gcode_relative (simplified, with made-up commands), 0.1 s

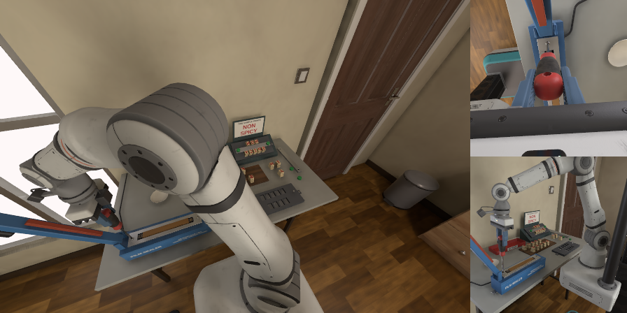R 354 419 254, 0 1 -100, 100 -3 0, 31. Base. Camera 2 122 724, 70 -24 -67, -33 -94 0

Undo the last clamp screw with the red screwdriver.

G91 G1 X-0.3 Y0.5 Z0.0 A-0.1 B-0.3 C13.0 S0.0
